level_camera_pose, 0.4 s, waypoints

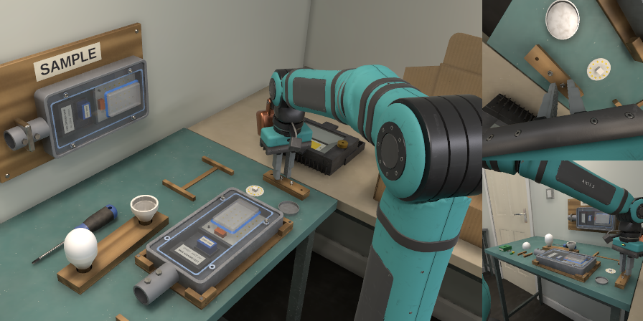R 134 714 1034, 0 100 0, -94 0 -35, 18. Camera 751, 3 55 83, 100 -5 0
R534678509500600500406500465018

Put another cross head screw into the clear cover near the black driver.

R534680509
